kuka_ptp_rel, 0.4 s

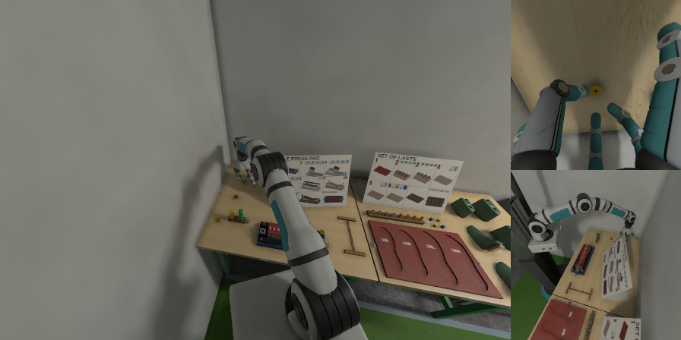R joints -5 65 52 0 63 -91, 774 68 857, 0 0 -100, -11 99 0, 41, tips 0 -29 147, 111 -36 129, 16 23 146, -17 23 147, -111 -36 129. Torso joints 683. Base. Camera 24 169 1634, 70 -16 -69, -23 -97 0

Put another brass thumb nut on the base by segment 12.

PTP_REL {A1 0.10, A2 0.41, A3 0.02, A4 0.00, A5 -0.42, A6 -0.10}
GRIP(40.7)
